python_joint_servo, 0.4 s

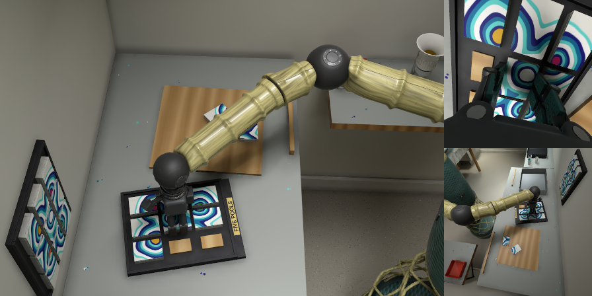R joints 99 -3 75 64 105 80 29, 815 258 38, 0 0 -100, 59 -81 0, 54. Torso joints 547. Base. Camera 375 908 1384, 26 -55 -80, -90 -44 1
arm.servo_j([1.722, -0.057, 1.309, 1.122, 1.825, 1.399, 0.511])
arm.gripper.move(0.054)
torso.move(0.547)
base.move(0.000, 0.000, 0.000)

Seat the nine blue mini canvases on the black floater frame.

arm.servo_j([1.720, -0.058, 1.306, 1.123, 1.821, 1.394, 0.514])
arm.gripper.move(0.046)
